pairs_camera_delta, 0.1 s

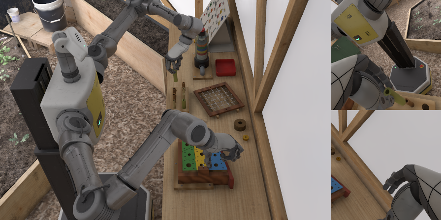R 179 161 1160, 7 72 69, 95 -27 19, 66, tips 12 10 134, 25 92 135, 7 92 135, -11 43 71. L 46 -201 1759, 9 72 69, 81 -46 38, 12, tips 16 -35 134, 25 -65 135, 6 -62 135, -11 -45 62. Base. Camera 1268, -7 -72 -69

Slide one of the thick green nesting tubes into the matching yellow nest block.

R: position x=+1 y=+1 z=+0 grip=+1 thumb thumb_x=+0 thumb_y=+0 thumb_z=+0 middle middle_x=+0 middle_y=+0 middle_z=+0 ring ring_x=+0 ring_y=+0 ring_z=+0 | L: position x=+13 y=+33 z=-52 rotation rx=+0.5 ry=+3.6 rz=+2.0 grip=-12 thumb thumb_x=+1 thumb_y=-11 thumb_z=-3 index index_x=-1 index_y=+4 index_z=-1 middle middle_x=+0 middle_y=+5 middle_z=-2 ring ring_x=+0 ring_y=-1 ring_z=-2 | base forward=+0 left=+0 turn_left=+0.0
